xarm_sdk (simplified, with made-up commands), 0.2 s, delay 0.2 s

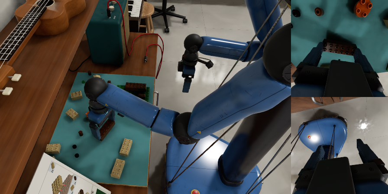R 191 -216 741, 0 0 -100, 0 -100 0, 94. L 525 71 747, 0 0 -100, -41 -91 0, 88. Base. Camera 331 558 1510, 4 -65 -76, -100 -8 1
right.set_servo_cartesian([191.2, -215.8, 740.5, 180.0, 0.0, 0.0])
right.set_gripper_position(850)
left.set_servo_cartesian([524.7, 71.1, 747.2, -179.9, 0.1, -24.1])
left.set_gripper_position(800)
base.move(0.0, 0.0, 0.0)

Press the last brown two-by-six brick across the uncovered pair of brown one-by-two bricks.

right.set_servo_cartesian([191.1, -215.9, 740.6, 180.0, 0.0, 0.0])
left.set_servo_cartesian([505.0, 32.2, 780.6, -179.9, 0.0, -37.0])
left.set_gripper_position(706)
base.move(0.0, -0.1, 0.0)
